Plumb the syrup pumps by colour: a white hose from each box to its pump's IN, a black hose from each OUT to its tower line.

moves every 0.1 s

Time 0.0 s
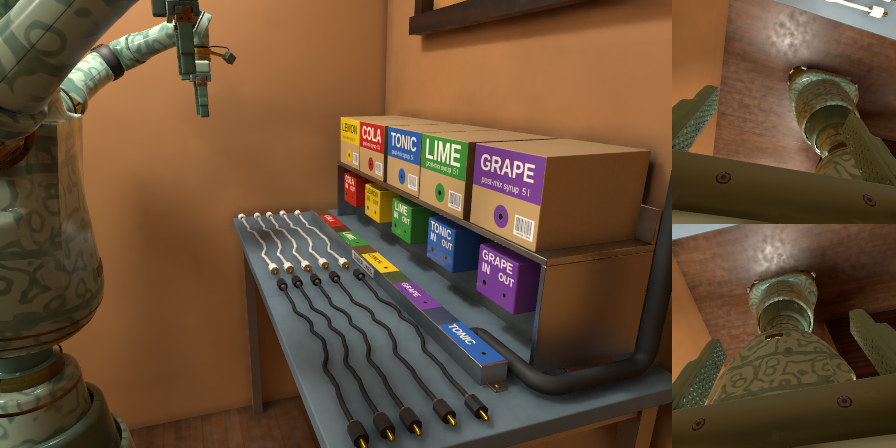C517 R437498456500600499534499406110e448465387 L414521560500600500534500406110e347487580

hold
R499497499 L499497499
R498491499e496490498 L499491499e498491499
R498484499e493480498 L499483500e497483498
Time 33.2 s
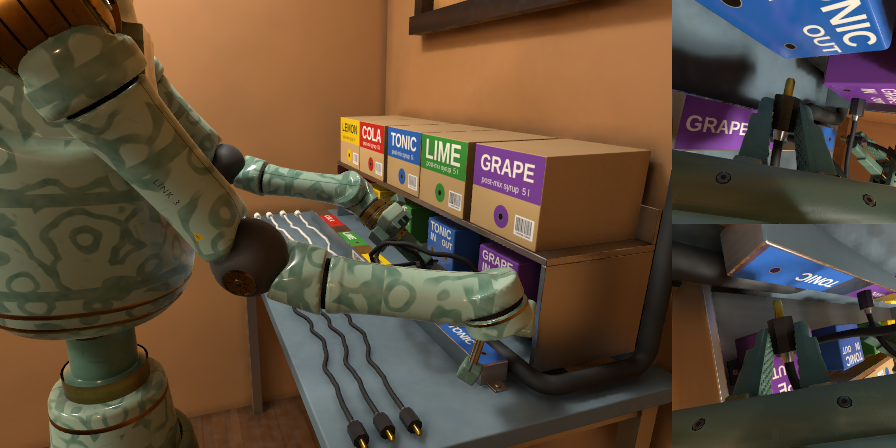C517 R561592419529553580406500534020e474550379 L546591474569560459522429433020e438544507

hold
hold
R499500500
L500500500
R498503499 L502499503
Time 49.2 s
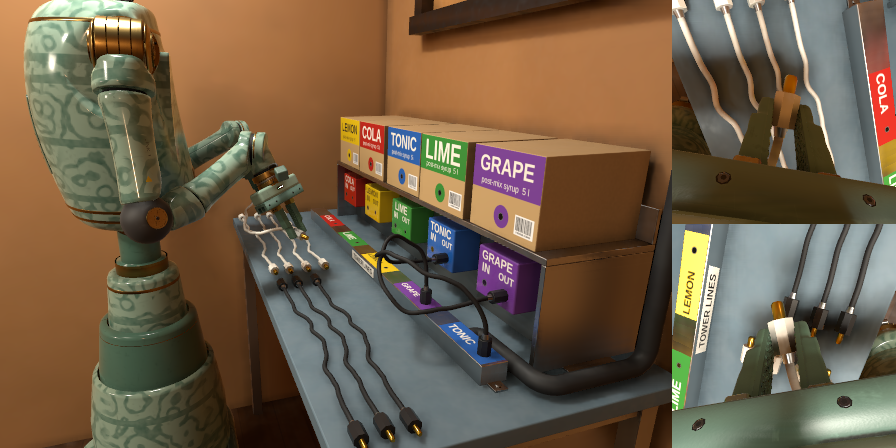C517 R477584507545589490434526430020e411561460 L443584612530589535595475482020e360562606

R498499498
R500500500500500500500
hold
hold
hold
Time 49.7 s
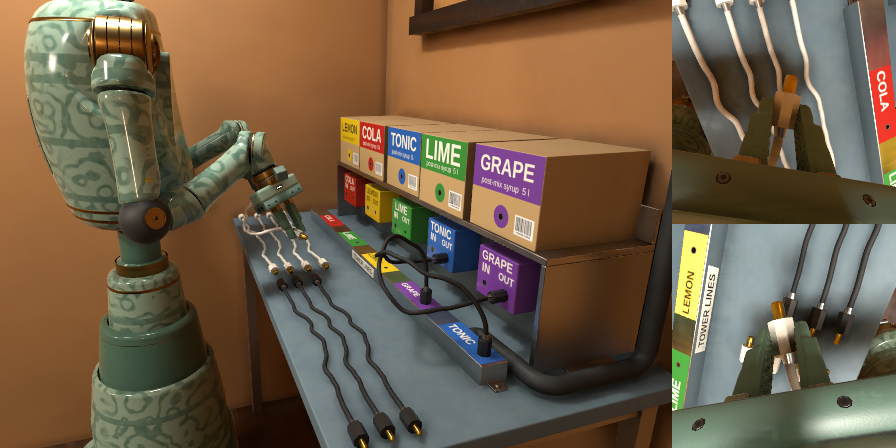C517 R477584507545589490434526430020e410561459 L443585612530589534595475482020e360562605

B500498500
B500493500
B499488500
B499484500
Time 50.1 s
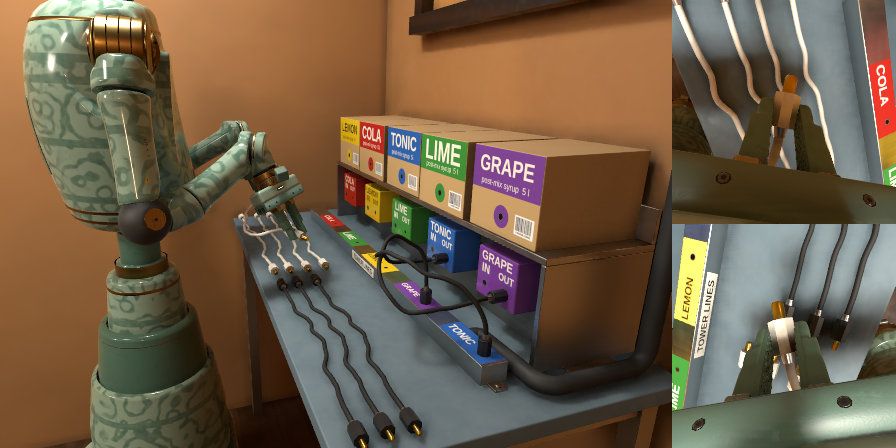C517 R478584504545589490434525430020e411561457 L444585609530589534595475482020e360562602

B499479500
B499475500
B499471500
B499467499
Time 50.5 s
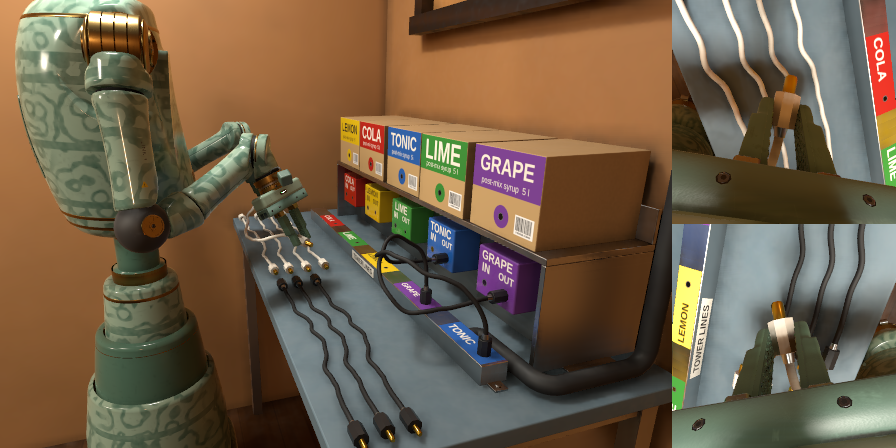C517 R481584493545589490434525430020e414561447 L447585598530589534595475482020e363562592

B498462499
B498459500
B498456500
B498453500
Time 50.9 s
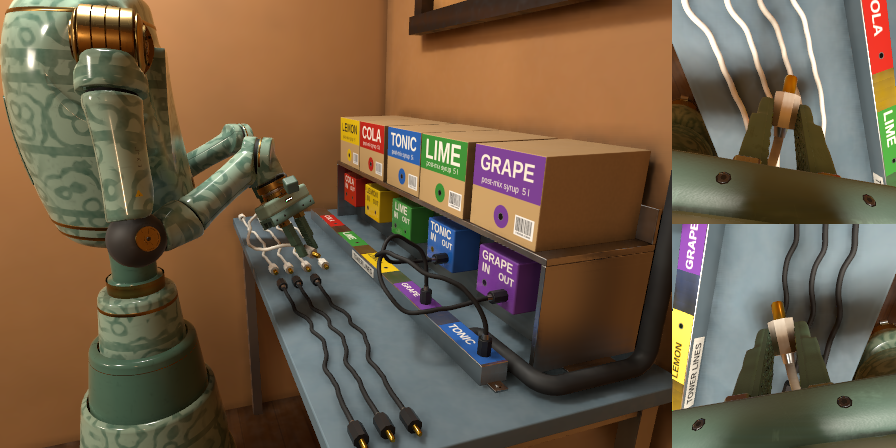C517 R486584475545589490434525430020e419561429 L452585580530589534595475482020e368562575

B498452500
B498449500
B498447499
B498445499
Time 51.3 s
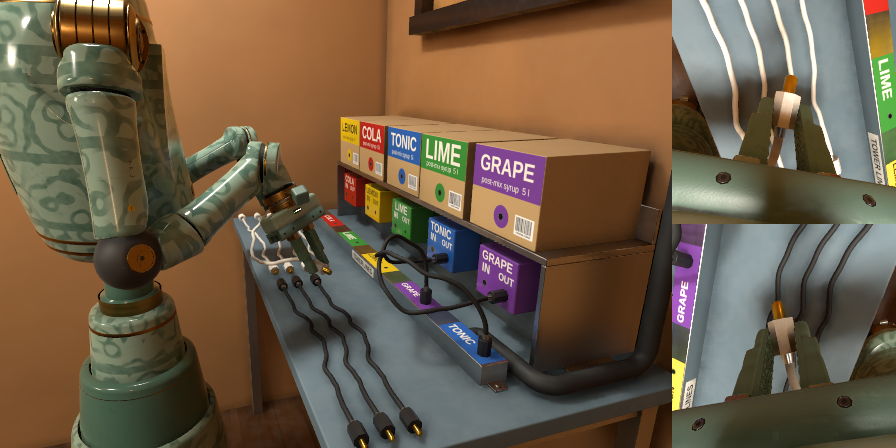C517 R492584453545589490434525430020e424561408 L458585558530589534595475482020e374562554

B498445500
B497445500
B497444500
B498444499
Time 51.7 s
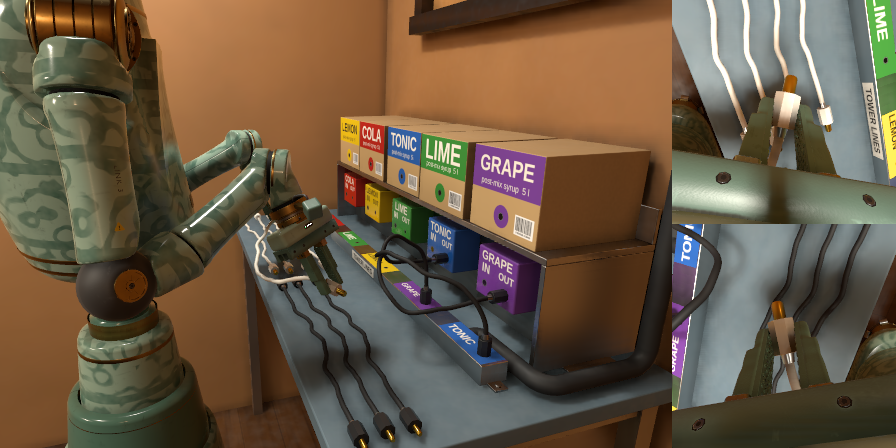C517 R498584429545589490434525430020e431561385 L464585535530589534595475482020e380562531

B498445499
B498446500
R499499501 B498447500
B498450500
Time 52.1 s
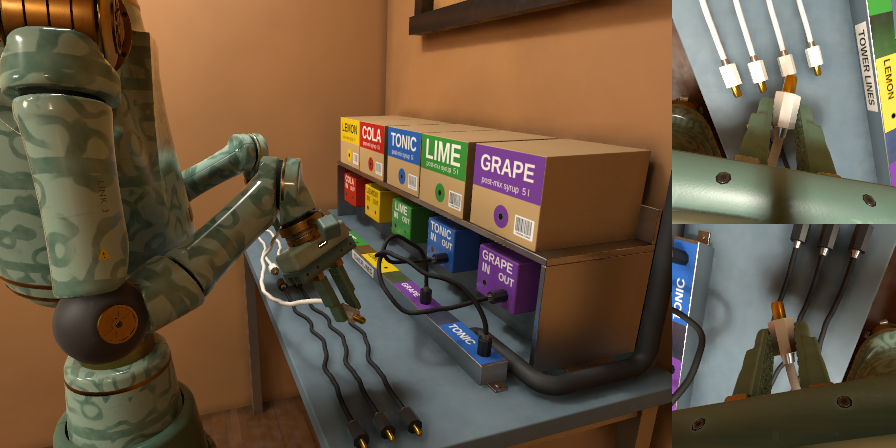C517 R504584407545589490433526430020e437561362 L470585512530589534595475482020e387562508

B497453500
B498455500
B498458499
B498461499
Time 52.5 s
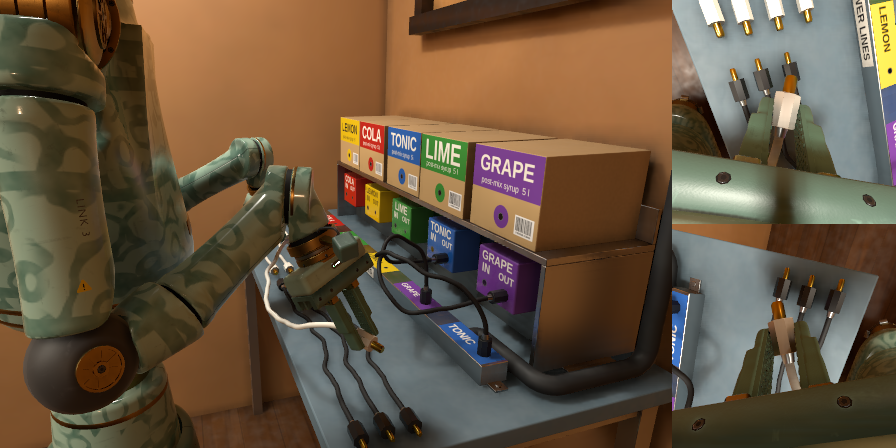C517 R509584390545589490433526430020e442561343 L475585495530589534595475482020e392562489

B498465500
B499469500
B499473500
B499477500
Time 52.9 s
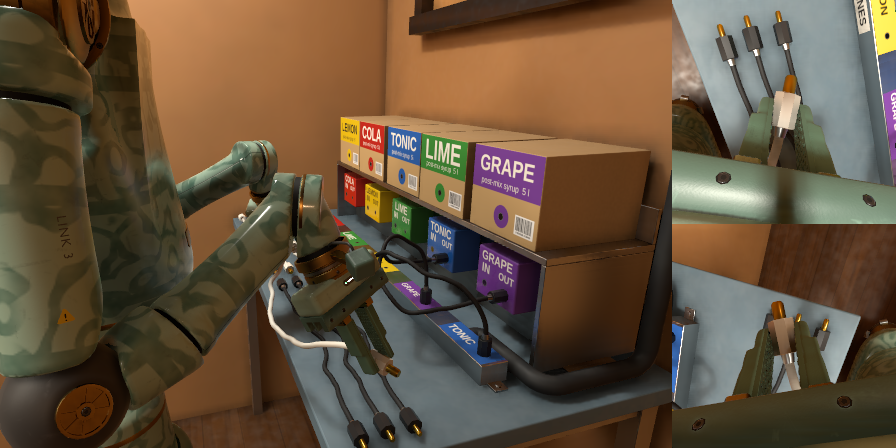C517 R513585376545589490433526430020e445561329 L479585481530589534595475482020e396562476

B499481500
B500486500
B500491500
hold
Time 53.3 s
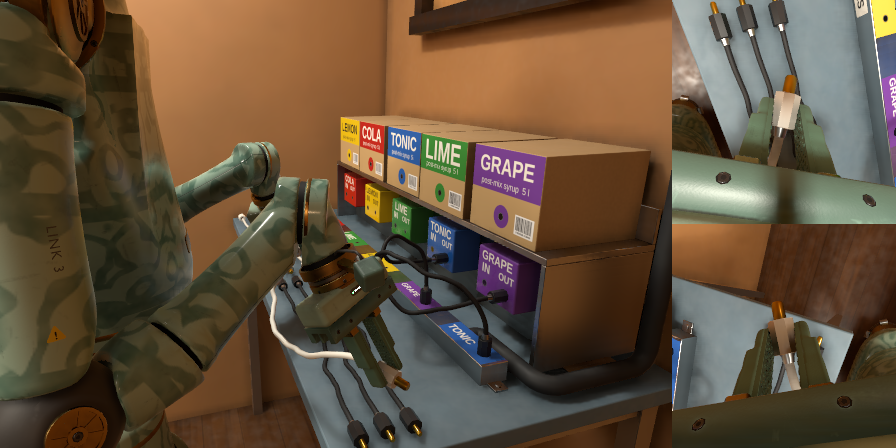C517 R514585370545589490433526430020e447561323 L480585476530589534595475482020e397562469

hold
hold
hold
hold
